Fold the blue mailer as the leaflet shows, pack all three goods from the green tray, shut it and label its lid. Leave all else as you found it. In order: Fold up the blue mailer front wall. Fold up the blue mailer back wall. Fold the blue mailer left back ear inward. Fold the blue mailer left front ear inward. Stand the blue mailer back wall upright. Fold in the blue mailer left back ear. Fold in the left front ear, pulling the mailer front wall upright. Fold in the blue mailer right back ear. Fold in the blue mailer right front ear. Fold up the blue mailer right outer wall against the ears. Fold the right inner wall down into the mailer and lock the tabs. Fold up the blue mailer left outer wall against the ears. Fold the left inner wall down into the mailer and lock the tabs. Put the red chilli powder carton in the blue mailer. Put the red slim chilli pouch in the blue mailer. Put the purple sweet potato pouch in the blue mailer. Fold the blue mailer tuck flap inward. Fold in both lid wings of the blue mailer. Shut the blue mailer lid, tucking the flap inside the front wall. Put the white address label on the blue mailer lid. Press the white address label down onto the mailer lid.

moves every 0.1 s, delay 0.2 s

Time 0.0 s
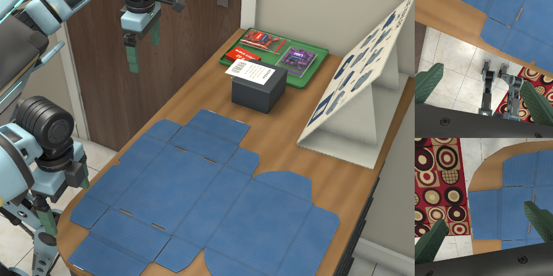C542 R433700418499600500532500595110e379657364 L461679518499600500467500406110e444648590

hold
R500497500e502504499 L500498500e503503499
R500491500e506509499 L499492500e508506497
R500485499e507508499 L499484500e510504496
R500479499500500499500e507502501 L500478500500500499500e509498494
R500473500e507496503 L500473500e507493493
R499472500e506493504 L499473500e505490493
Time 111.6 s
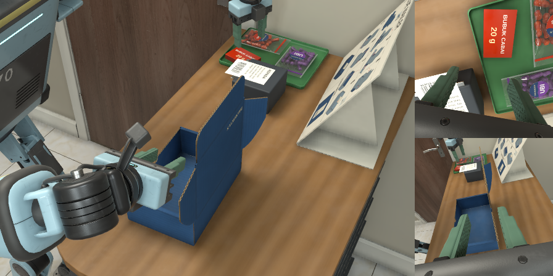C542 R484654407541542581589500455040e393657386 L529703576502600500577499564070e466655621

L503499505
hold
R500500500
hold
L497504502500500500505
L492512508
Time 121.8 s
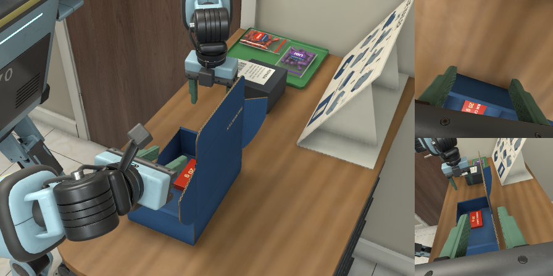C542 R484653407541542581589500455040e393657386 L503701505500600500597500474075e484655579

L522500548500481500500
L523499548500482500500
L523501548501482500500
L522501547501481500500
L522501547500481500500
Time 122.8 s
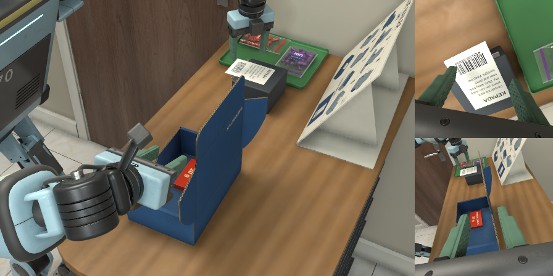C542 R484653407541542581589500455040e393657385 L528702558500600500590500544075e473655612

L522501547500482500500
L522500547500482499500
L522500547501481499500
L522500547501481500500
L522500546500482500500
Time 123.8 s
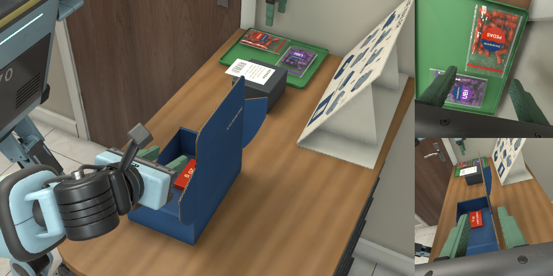C542 R484653407541542581589500455040e393657386 L549702603500600499548501588075e472654612

hold
hold
L493512502500500500514
L486525504
L482534506
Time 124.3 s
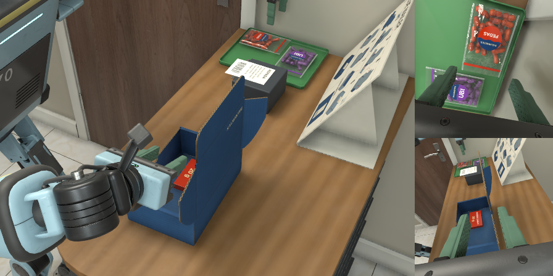C542 R484653407541542581589500455040e393657386 L547706604500600500548500588084e472655613

L482537505
L487536503
L495530501
L500523499e501503498
L500518499
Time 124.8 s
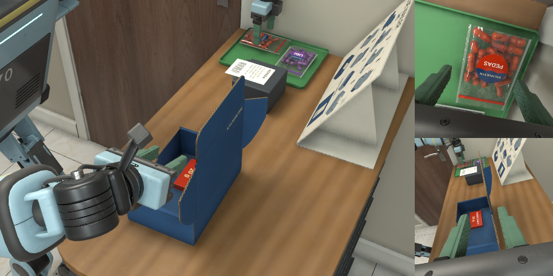C542 R484653407541542581589500455040e393657386 L541724605500600500548500588089e466660621

L500509500
hold
L500502500
R501500500
hold
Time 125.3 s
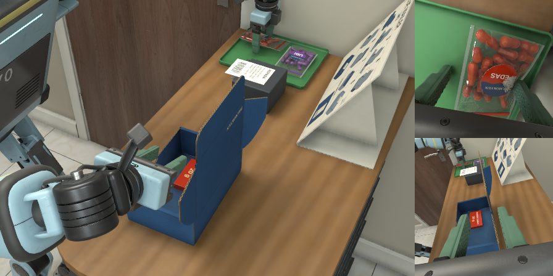C542 R484653407541542581589500455040e393657386 L541727605500600500548500588089e466661620

hold
hold
hold
L500501500500500500460
L500501500500500500460
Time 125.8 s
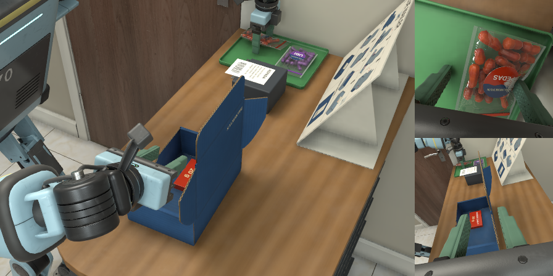C542 R484653407541542581589500455040e393657386 L541727605500600500548500588089e466661620

L500501500500500500460
L500500500499500500490
L500500500499500500490
L500501500500500500490
L500501500500500501490
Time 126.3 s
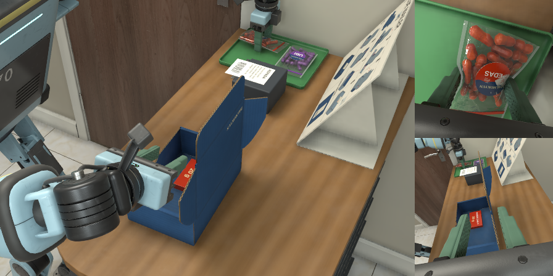C542 R484653407541542581589500455040e393657386 L541727605500600500548500588062e466661621

L500501500500500501490
L500500500500500500490
L500500500500500500490
L500501500499500500490
L500501500499500500490
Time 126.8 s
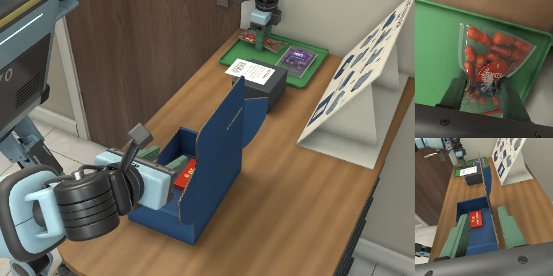C542 R484653407541542581589500455040e393657386 L541727605500600500548500588041e466661620

L500500500500500500490
L500500500500500500490
L500501500500500500494
hold
hold
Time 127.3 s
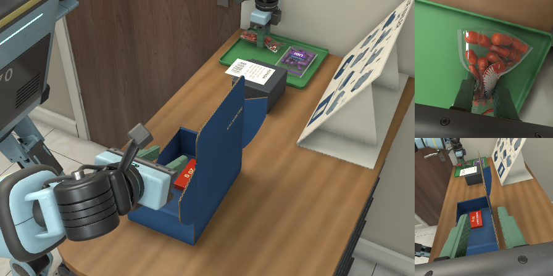C542 R484653407541542581589500455040e393657386 L541727606500600500548500588020e466661620

hold
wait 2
L500493499
L500484499
L500472499
L499462497
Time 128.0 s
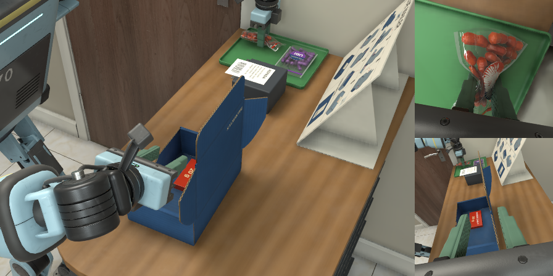C542 R485653407541542581589500455040e393657386 L541724605500600500548500588019e466660621

L497455492
L496454487
L496462487
L497475491
L498488496
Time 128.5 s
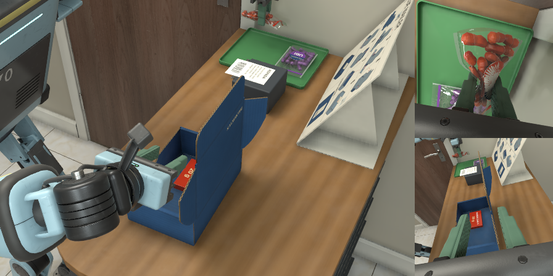C542 R484653407541542581589500455040e393657386 L539702601500600500548500588019e465654622

hold
L500500500
hold
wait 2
L497500492500503500500
L493500481500507500500
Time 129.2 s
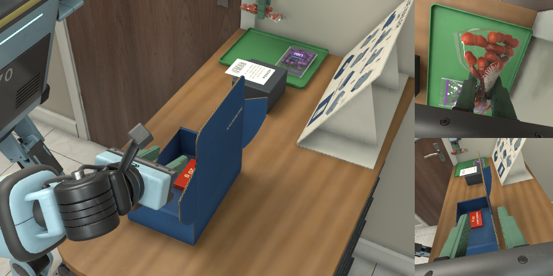C542 R485653407541542581589500455040e393657386 L539699599500600500548500588019e465653622

L488500468500513500500
L483500457500517500500
L481500451500519500500
L481500450499520501500e506498492
L481500450499520501500e509497489
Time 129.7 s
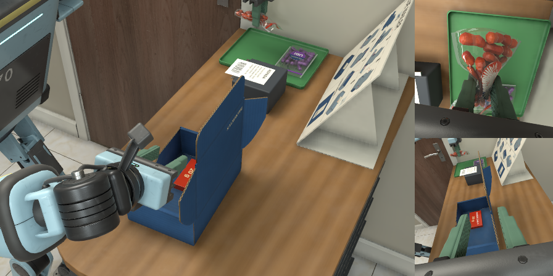C542 R484653407541542581589500455040e393657386 L532699584500600500566500575019e466654621

L481500451500520500500
L481501451500520500500
L481498450499520500500
L481500451500520501500
L481500451500519501500
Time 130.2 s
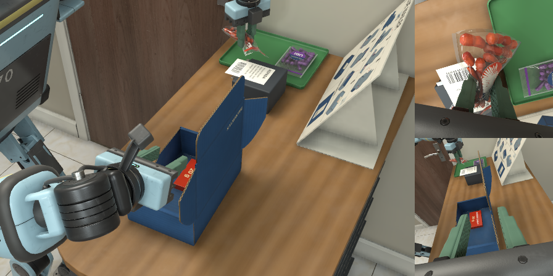C542 R485653407541542581589500455040e393657386 L522699556500600500590500545019e472654613

L481500451499519501500
L481500451499520500500e514498470
L481500451500520500500e513497467
L481500450500520500500e512499465
L481500450500520500500
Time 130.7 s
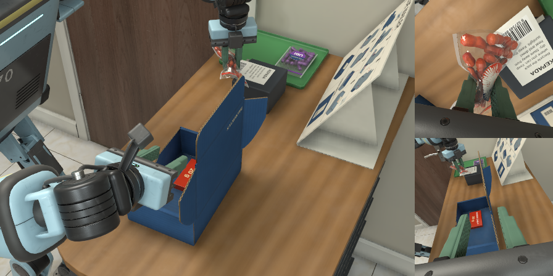C542 R485653407541542581589500455040e393657386 L511699529500600500600500508019e480654596

L481500451500519500500
L482499451499519500500
L481500451499519500500
L480501451500516500500
L481501452500511500500
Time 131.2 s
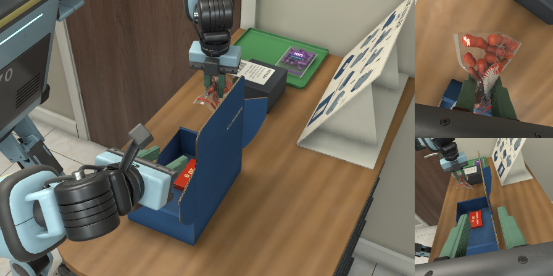C542 R485653407541542581589500455040e393657386 L500699501500600500595500470019e485654574

L481502451500506500500
L480502451
L479503452
L480503452499500500500
L481505453
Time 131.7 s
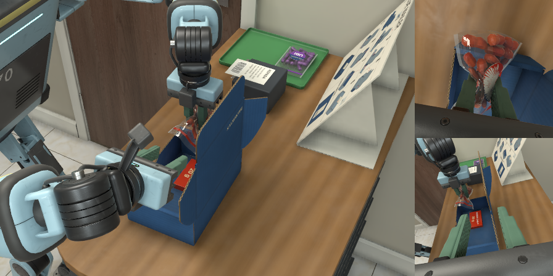C542 R485653407541542581589500455040e393657386 L489700474500600501590500457019e483654548

L483509456
L490521465
L497532474
L502538484
L503537492
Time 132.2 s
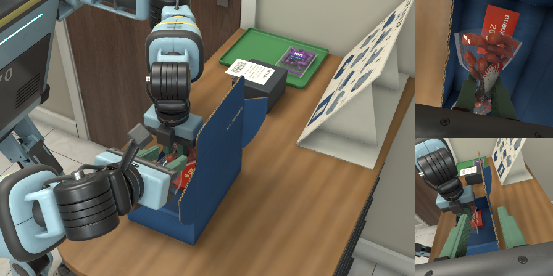C542 R484653407541542581589500455040e393657386 L481707451500600500590501457019e474658527

L502533497
L500528499
L500520500
L500513501
L501506501
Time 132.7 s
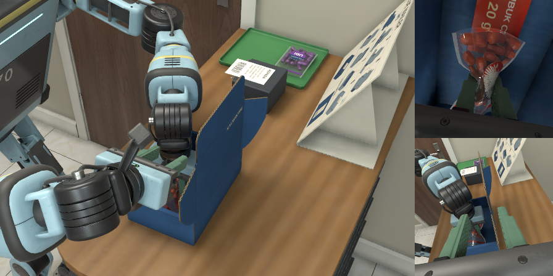C542 R484653407541542581589500455040e393657386 L482725448500600500590500457019e471666524

hold
hold
hold
hold
L500501500500501500540
L500501500500501500540
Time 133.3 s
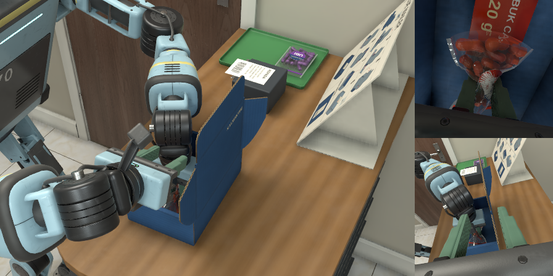C542 R484653407541542581589500455040e393657386 L482727448500600500590500457019e471667524

L500501500500500500540
L500500500500500500533
hold
hold
hold
